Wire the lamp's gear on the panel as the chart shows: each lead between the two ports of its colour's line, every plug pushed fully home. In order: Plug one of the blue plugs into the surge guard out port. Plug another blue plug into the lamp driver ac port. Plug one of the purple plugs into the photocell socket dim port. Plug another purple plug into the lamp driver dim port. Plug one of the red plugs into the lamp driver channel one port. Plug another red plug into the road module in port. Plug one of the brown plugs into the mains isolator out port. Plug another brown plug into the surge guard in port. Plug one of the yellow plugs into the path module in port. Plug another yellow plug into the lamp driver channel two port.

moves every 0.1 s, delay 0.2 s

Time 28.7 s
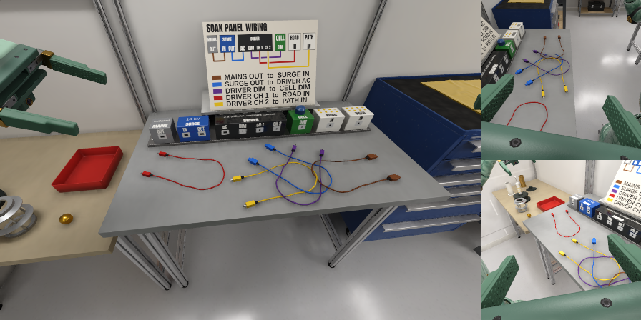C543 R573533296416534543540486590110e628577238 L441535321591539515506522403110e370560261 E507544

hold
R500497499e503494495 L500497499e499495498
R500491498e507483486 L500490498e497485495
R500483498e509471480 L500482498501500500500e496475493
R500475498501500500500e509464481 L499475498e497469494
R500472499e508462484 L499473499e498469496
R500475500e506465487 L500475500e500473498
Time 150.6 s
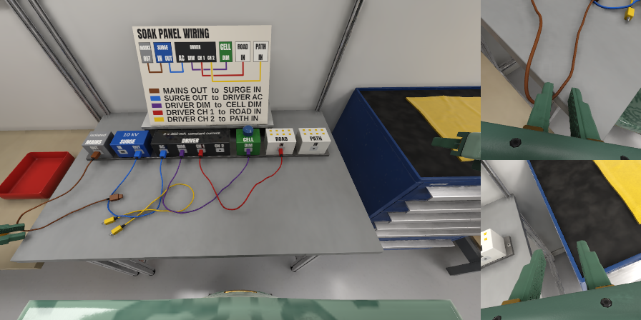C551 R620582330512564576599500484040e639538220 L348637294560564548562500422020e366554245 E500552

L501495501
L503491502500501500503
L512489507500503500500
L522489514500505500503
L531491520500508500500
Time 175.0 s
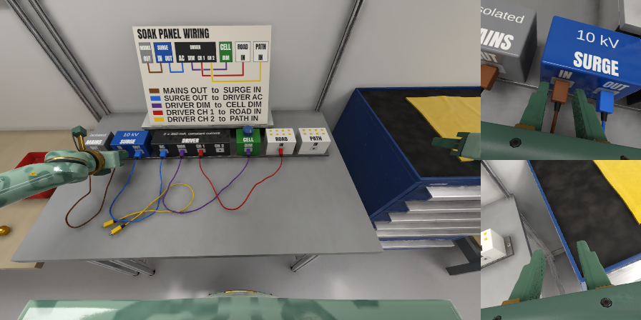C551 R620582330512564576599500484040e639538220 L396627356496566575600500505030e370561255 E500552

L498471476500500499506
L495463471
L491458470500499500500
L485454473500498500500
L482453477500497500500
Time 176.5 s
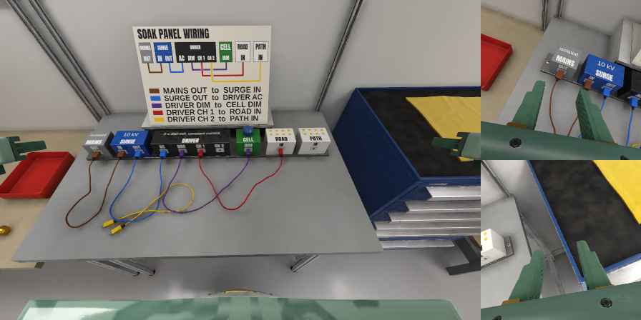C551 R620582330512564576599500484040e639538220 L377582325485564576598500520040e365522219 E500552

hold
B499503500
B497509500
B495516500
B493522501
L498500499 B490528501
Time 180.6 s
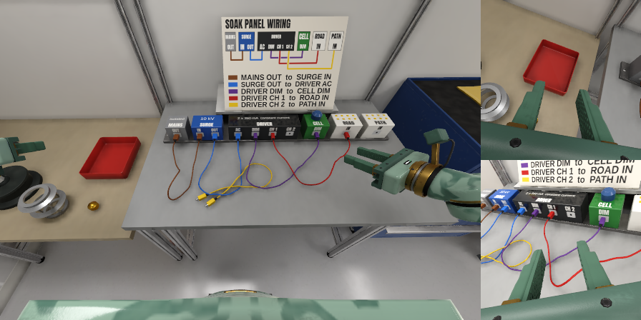C551 R566595329445541573580500560040e639541240 L377582325485564575598500520040e365522219 E500552

R479505498501490501500
R484503498501492501500
R485502498501492501500e497515503
R486503498500493501500e497520501
R487504499500493500500e497519501
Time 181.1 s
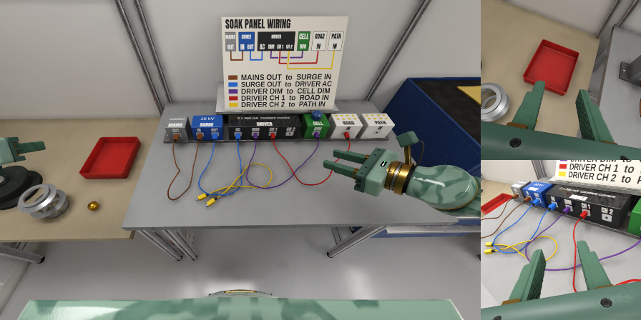C551 R554598328431538561566500575040e638546246 L377582325485564575598500520040e365522219 E500552

R487503499501493500500
R486503499501493500500
R486503498501494501500
R486503499501494501500
R472508497500487500500
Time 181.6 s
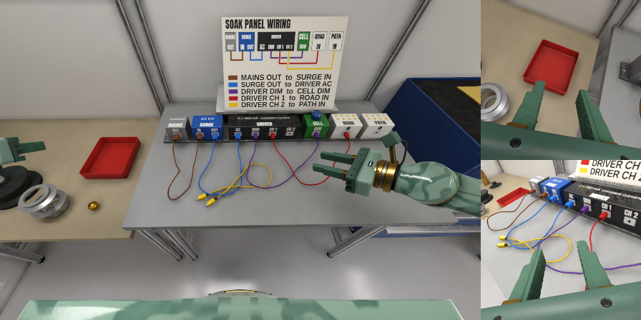C551 R548600327424537553557500582040e636555248 L377582325485564575598500520040e365522219 E500552

R451513495499476498500
R438518493498469497500
R435519492498467495500
R437519491499467493500
R439519491500467491500
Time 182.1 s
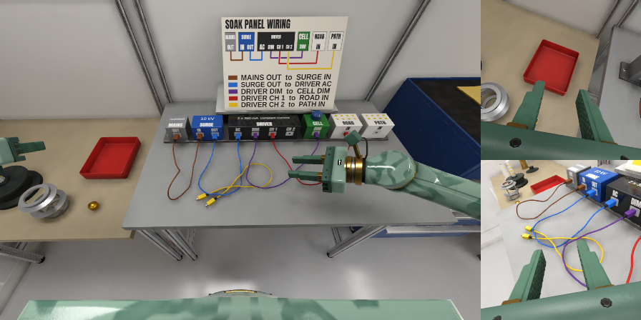C551 R526606324410539521523500597040e624571265 L377582325485564575598500520040e365522219 E500552

R441520492501467490500e441504560
R443520493502468489500
R446523494503470488500
R450527495504473489500
R461526496504480492500
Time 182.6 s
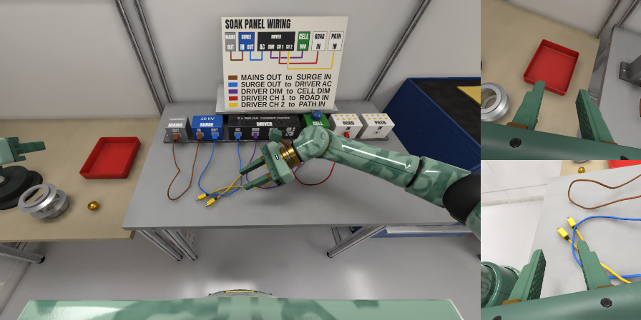C551 R495617320421554470464499593040e591574295 L377582325485564575598500520040e365522219 E500552

R473523498503488495500
R485516499502495497500
hold
hold
hold
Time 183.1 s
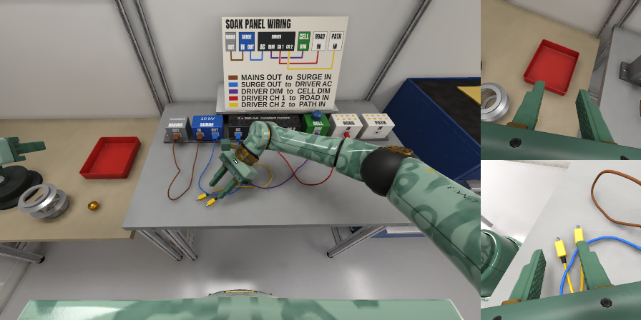C551 R479628318438563453441500580040e569573301 L378583325485564575598500520040e365522219 E500552

R500500500500500500491
R497504496500498500500
R495507492500496500483
R494509489501494500500
R494509490501494500500
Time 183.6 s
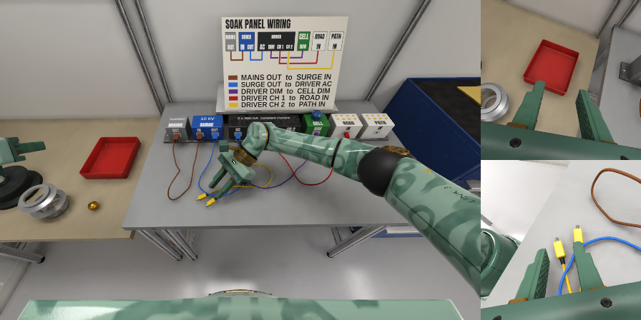C551 R478630317438563453439500579023e567574301 L377582325485564575598500520040e365522219 E500552

R496505494
R499502498
R501504500
R501508500
R500511499
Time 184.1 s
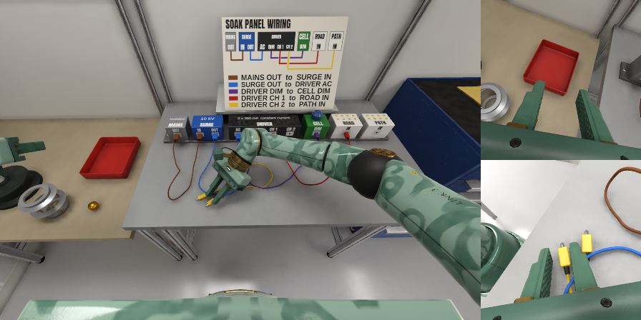C551 R476633314441563449434500575023e564575300 L378582325485564575598500520040e365522219 E500552

R500511499
hold
R501502500500500500477
hold
hold
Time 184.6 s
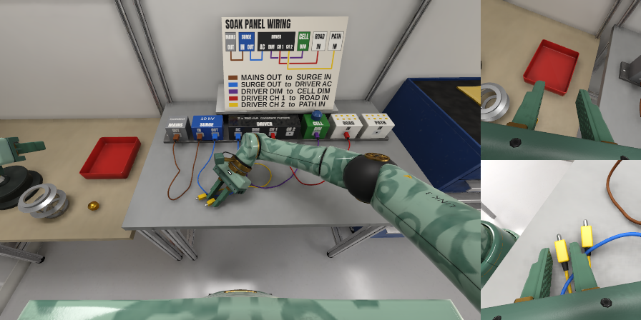C551 R476637314441563449434500576023e563577299 L377582325485564575598500520040e365522219 E500552

hold
hold
hold
R498497498
R495495496
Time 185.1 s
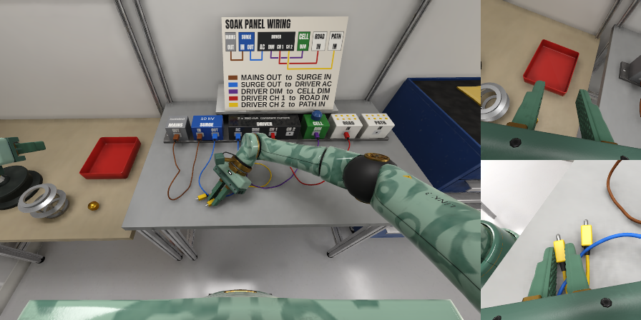C551 R477637314441563449434500576012e563577299 L377582325485564575598500520040e365522219 E500552

R487494489
R479495482
R474497478
R472497476
R474491477
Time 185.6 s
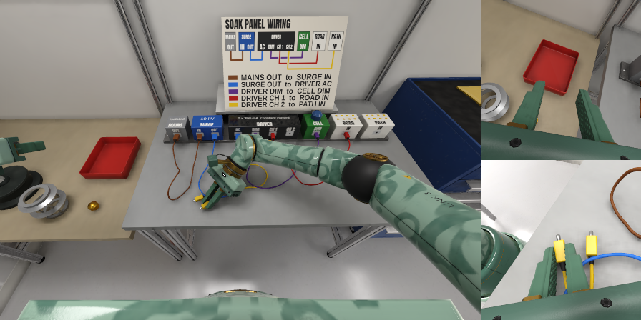C551 R470635308441563449434500575012e560577299 L377582325485564575598500520040e365522219 E500552

R479483481
R485469488500501501500
R493457495499503501500
R500448502499507500500
R505444507499510500500
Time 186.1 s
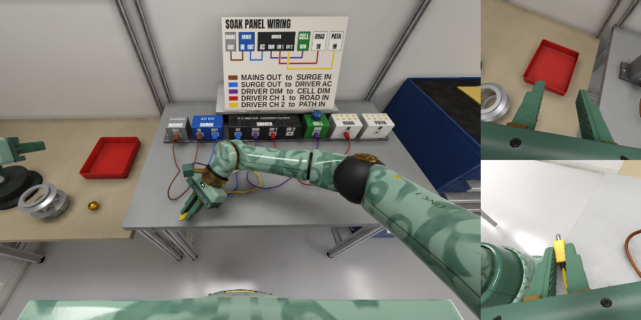C551 R459625299440563450435499576012e560574301 L378583325485564575598500520040e365522219 E500552

R508442510499512501500
R509443511499512501500
R510443511499512500500
R509445511500512500500
R507457508500510501500
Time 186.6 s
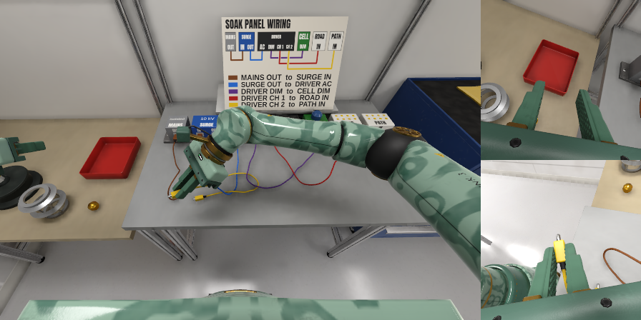C551 R463596304432563463452500588012e572561306 L377582325485564576598500519040e365522219 E500552

R505470506499507501500
R503485503
R501495501500501500500
hold
hold
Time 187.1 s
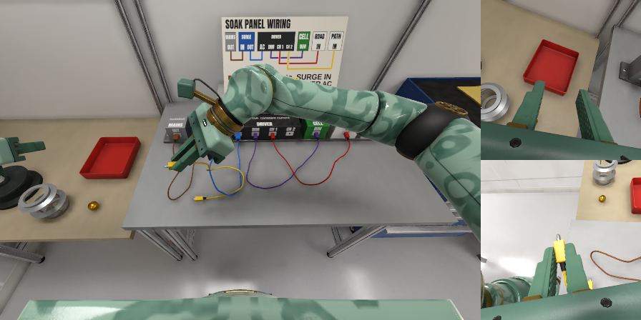C551 R466580307427563472464500593012e577554307 L377582325485564575598500520040e365522219 E500552

hold
hold
hold
hold
hold
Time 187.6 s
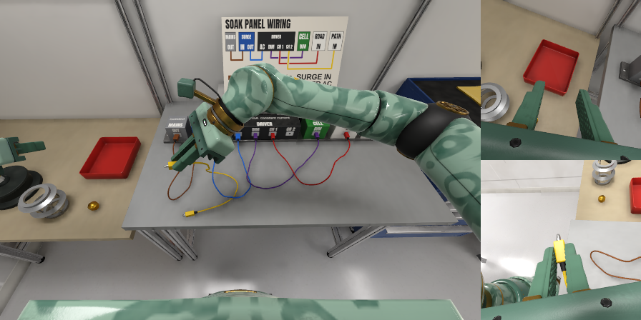C551 R466580307427563472464500593012e577554307 L378582325485564575598500520040e365522219 E500552

R502499500
R509499501500501500500
R521498503500503500500
R538495506500508500500
R552493509500513500500
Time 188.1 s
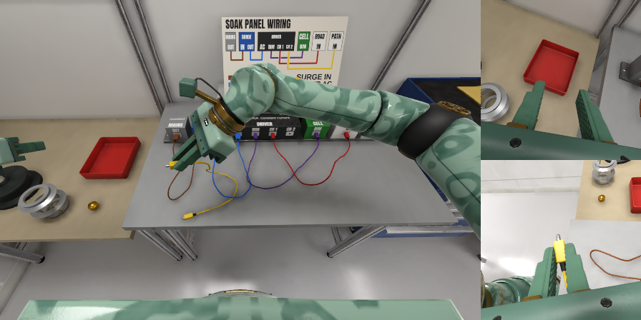C551 R469580308427563473465500594012e581554306 L378583325485564575598500520040e365522219 E500552

R560492511499516500500
R562491512499517500500
R563491513500518500500
R563491512500518500500
R563491512499518500500
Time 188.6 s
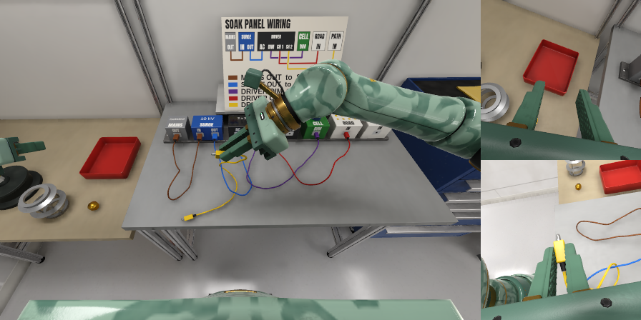C551 R497576314422563493491500600012e611551291 L377582325485564576598500519040e365522219 E500552

R563491513500519500500
R562492512500518500500
R562494511500518500500
R564499509500519500500
R565505506500519499500
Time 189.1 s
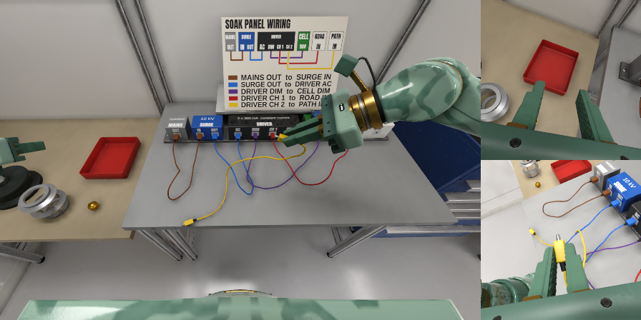C551 R530572321424563519524500597012e632546265 L377582325485564576598500519040e365522219 E500552

R566508505500519499500
R565509504500518500500
R565510504500518500500
R566510504500519499500
R565512505500519499500
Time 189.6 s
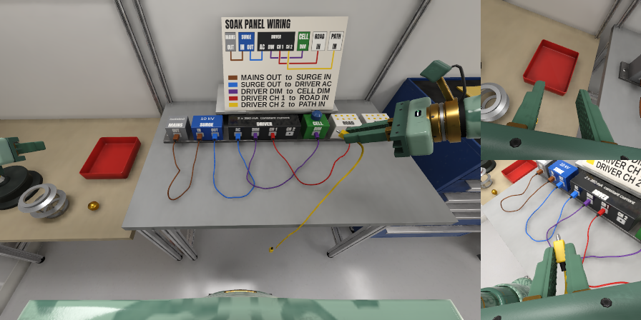C551 R563575325435563543555500583012e640537238 L377582325485564576598500519040e365522219 E500552

R559515508500519500500
R551524519500519500500
R540532529500518499500
R535539537500518499500
R533541540500519499500
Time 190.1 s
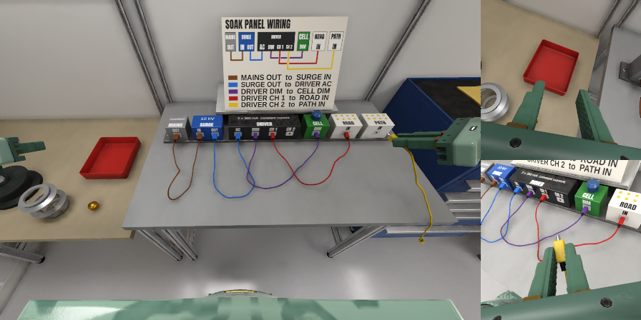C551 R593585332453563562580500560012e640533231 L377582325485564576598500520040e365522219 E500552

R532542540500519499500
R532541539501519500500
R531540539501519500500
R531540540500518499500e489527536
R531539541500518499500e485529538
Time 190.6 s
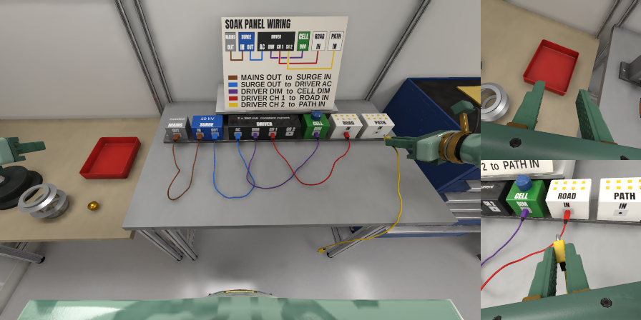C551 R610606352476563574595501530012e638546247 L377582325485564575598500520040e365522219 E500552

R529535540501517499500e482530537
R523530535500512499500
R518523530500507499500
R512516523
R507509515501501500500
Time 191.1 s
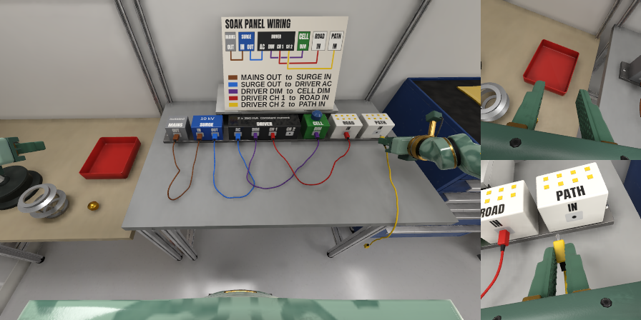C551 R625625372497563577600500504012e629559265 L377582325485564575598500520040e365522219 E500552

R503503508
hold
hold
hold
hold
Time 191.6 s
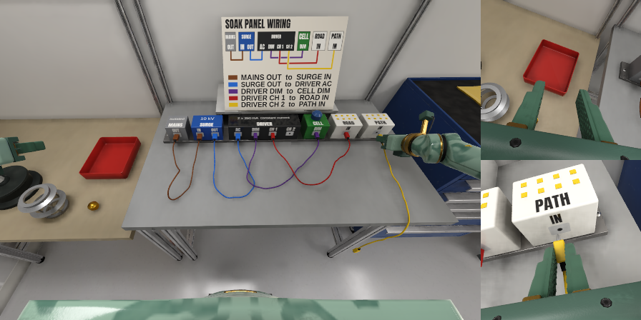C551 R628629377498563578600500502012e626561270 L377582325485564575598500520040e365522219 E500552

hold
R499500500
hold
R499500500
hold
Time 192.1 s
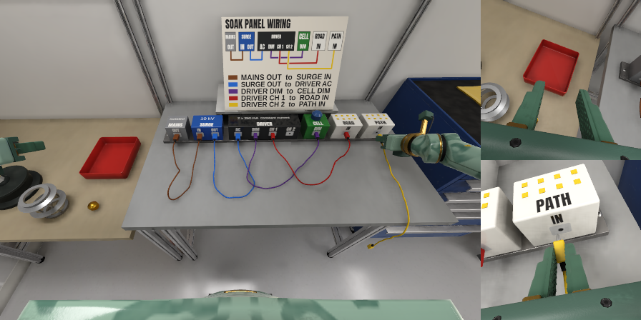C551 R627629377498563578600500503012e626561270 L377582325485564575598500520040e365522219 E500552

hold
hold
hold
hold
hold
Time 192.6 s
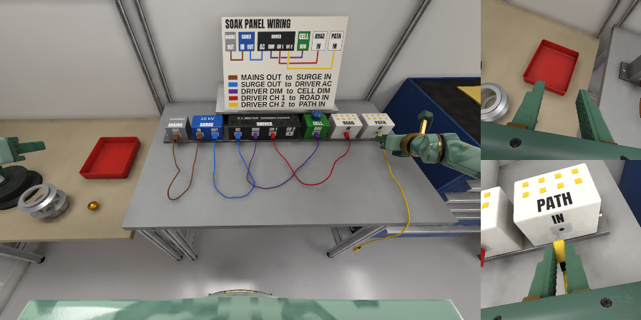C551 R627629377498563578600500502012e626561270 L377582325485564575598500520040e365522219 E500552

hold
hold
R502502500500503500500
R505504501500504500500
R504503501500503500500
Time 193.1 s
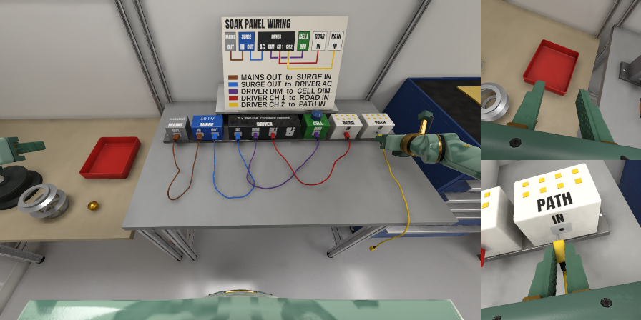C551 R627629377498563578600500502012e626561270 L377582325485564575598500520040e365522219 E500552

R502501500
hold
hold
hold
hold
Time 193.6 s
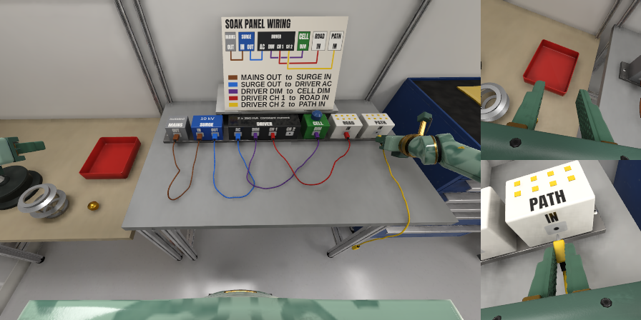C551 R628631377501563578600500498012e625562270 L377582325485564575598500520040e365522219 E500552

hold
hold
hold
hold
hold
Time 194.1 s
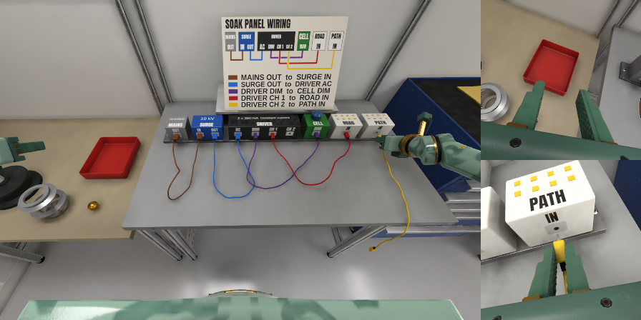C551 R628631377501563578600500498012e625562270 L377582325485564575598500520040e365522219 E500552

R500500502
R501500505
R500499506
R500499506
R500499506
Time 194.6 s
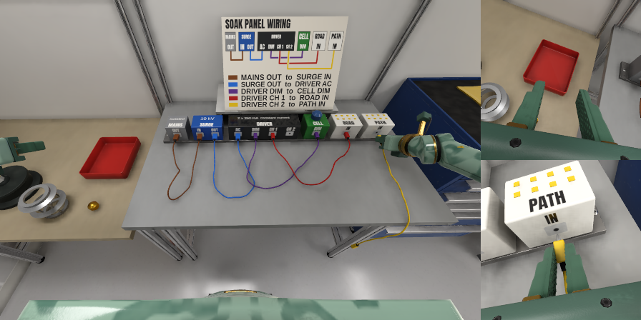C551 R629631379501563577600500498012e624562272 L377582325485564575598500520040e365522219 E500552

R501499505
R501498507
R501498507
R501498509
R501498511
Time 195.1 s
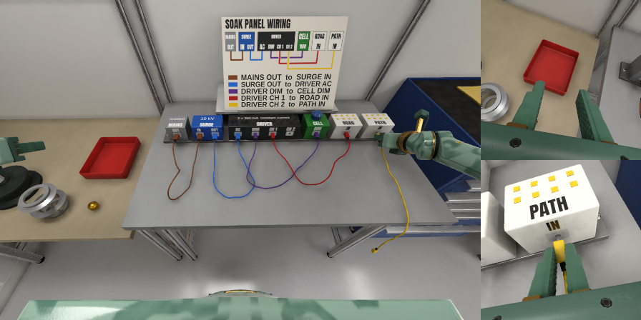C551 R628631381501564577600500499012e622563275 L378582325485564576598500520040e365522219 E500552

R502498513
R501501502501500500500
R500500501
hold
hold
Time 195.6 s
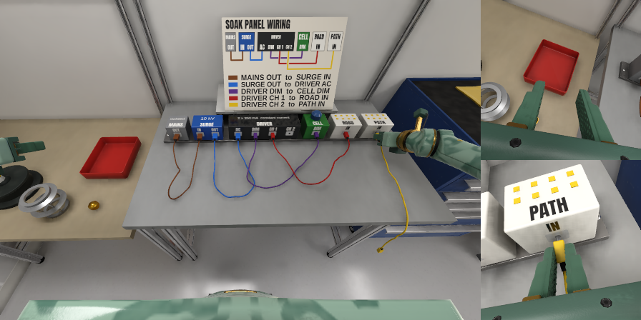C551 R628631381500564576600500499012e623562274 L378582325485564575598500520040e365522219 E500552

hold
hold
R499498501502500500500
R499498500
R499498499
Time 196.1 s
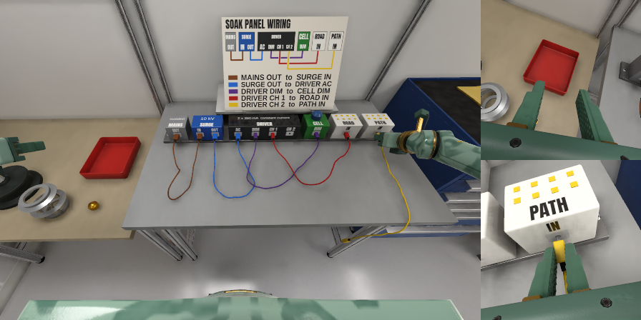C551 R628631381501564577600500499012e623562274 L377582325485564576598500520040e365522219 E500552

hold
hold
hold
hold
hold
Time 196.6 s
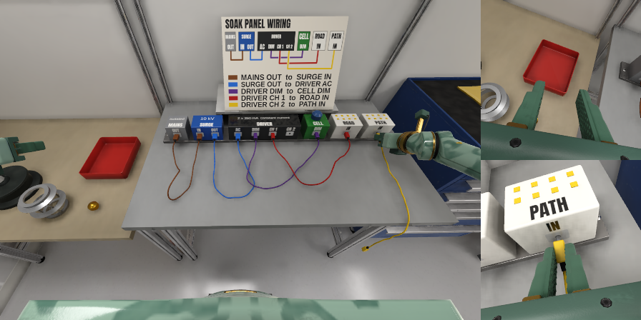C551 R628631380501564577600500499012e623562273 L377582325485564575598500520040e365522219 E500552

hold
hold
hold
R500498496
R500497494
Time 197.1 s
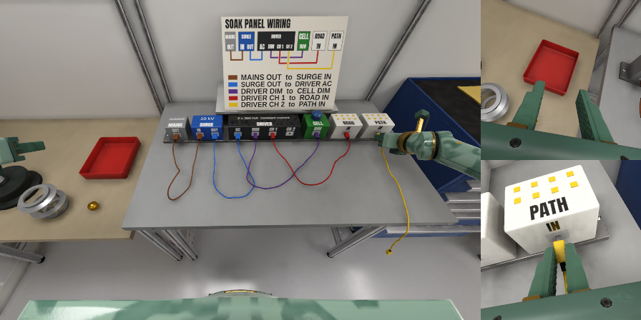C551 R628631380501563577600500499012e623562273 L377582325485564575598500520040e365522219 E500552

R499497491
R499499490
R499500493
R500499497
hold
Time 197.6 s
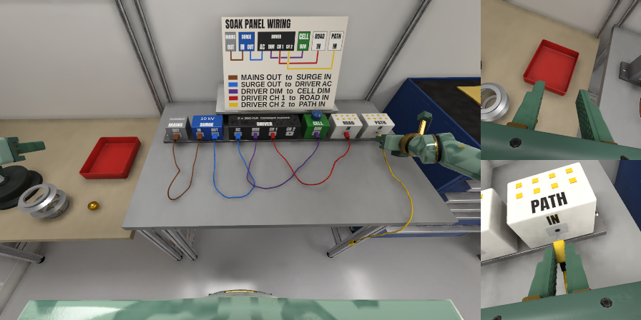C551 R628630377501563578600500499012e626562270 L377582325485564575598500520040e365522219 E500552

hold
hold
hold
hold
R501500499
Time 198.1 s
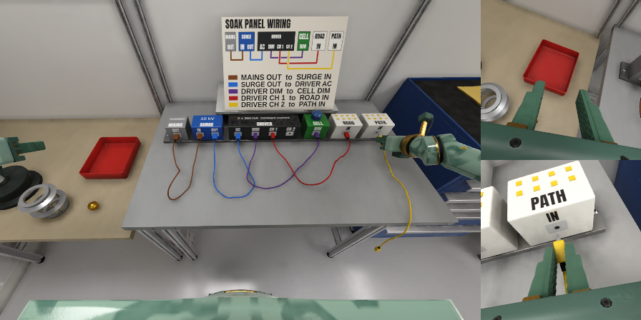C551 R628630377501563578600500499012e626562269 L377582325485564575598500520040e365522219 E500552

hold
hold
hold
hold
hold
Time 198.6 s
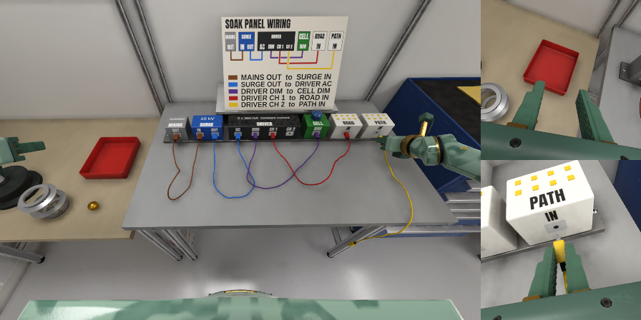C551 R629630377501563578600500499012e626562269 L377582325485564575598500520040e365522219 E500552

hold
hold
hold
hold
hold
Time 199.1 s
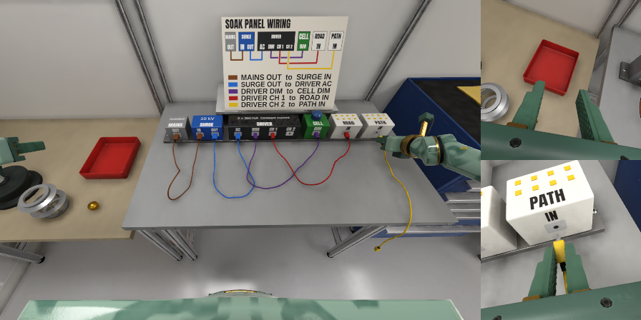C551 R629630377501563578600500499012e626562269 L377582325485564575598500520040e365522219 E500552

hold
hold
hold
hold
hold
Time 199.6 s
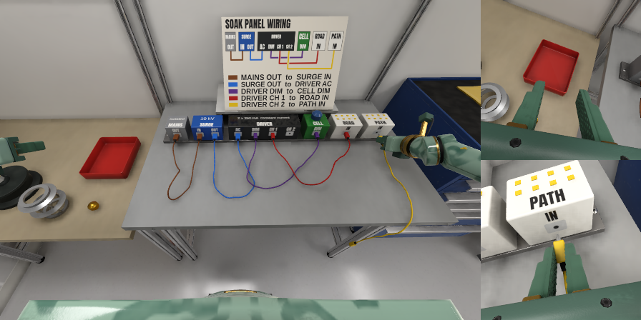C551 R629630377501563578600500499012e626562269 L377582325485564575598500520040e365522219 E500552

hold
hold
hold
hold
hold
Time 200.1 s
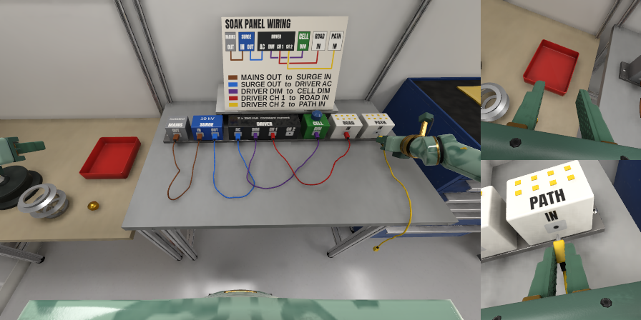C551 R629630377501563578600500499012e626562269 L377582325485564575598500520040e365522219 E500552

hold
hold
hold
hold
hold
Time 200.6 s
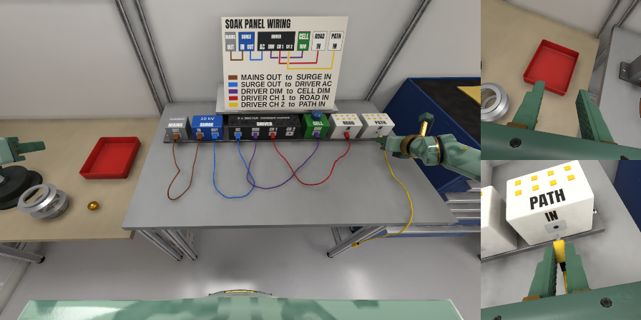C551 R629630377501563578600500499012e626562269 L377582325485564575598500520040e365522219 E500552

hold
hold
hold
hold
hold
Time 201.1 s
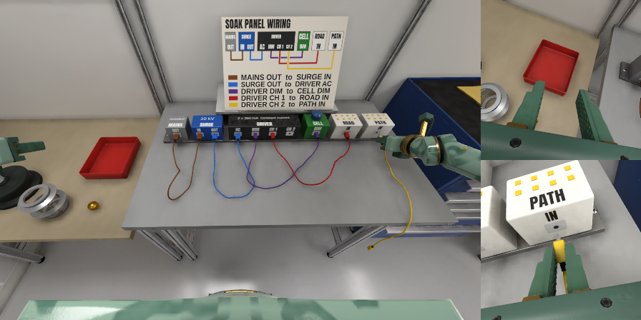C551 R629630377501563578600500499012e626562269 L377582325485564575598500520040e365522219 E500552

hold
hold
hold
hold
hold
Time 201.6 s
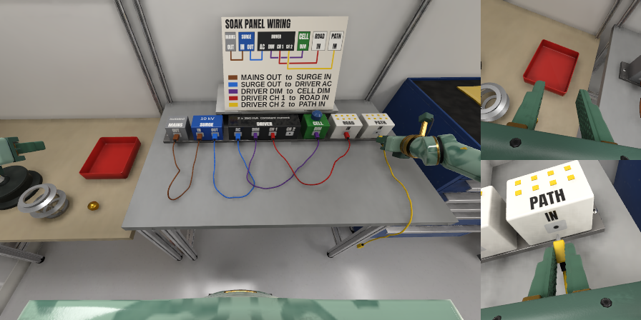C551 R629630377501563578600500499012e626562269 L377582325485564575598500520040e365522219 E500552

hold
hold
hold
hold
hold
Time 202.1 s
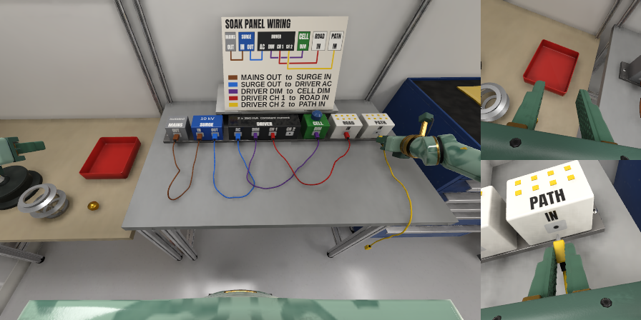C551 R629630377501563578600500499012e626562269 L377582325485564575598500520040e365522219 E500552

hold
hold
hold
hold
hold
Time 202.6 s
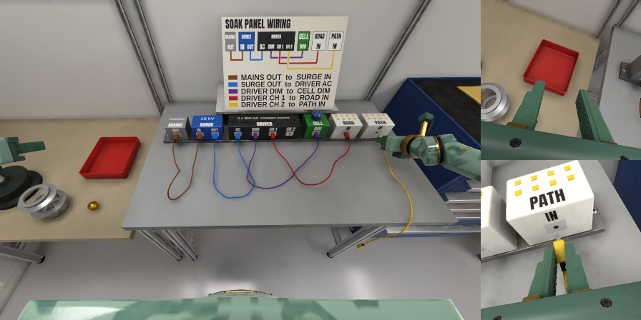C551 R629630377501563578600500499012e626562269 L377582325485564575598500520040e365522219 E500552

hold
hold
hold
hold
hold
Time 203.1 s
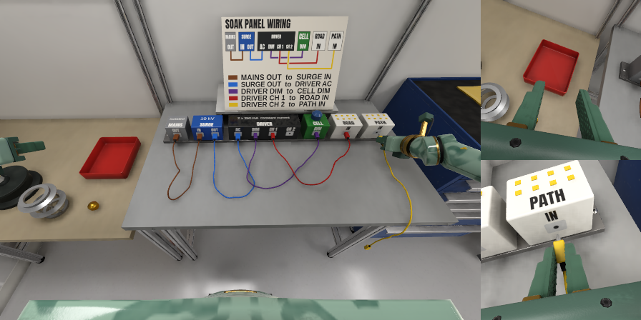C551 R629630377501563578600500499012e626562269 L377582325485564575598500520040e365522219 E500552

hold
hold
hold
hold
hold
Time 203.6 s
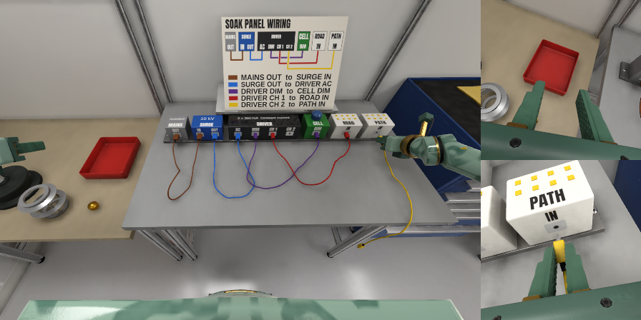C551 R629630377501563578600500499012e626562269 L377582325485564575598500520040e365522219 E500552

hold
hold
hold
hold
hold
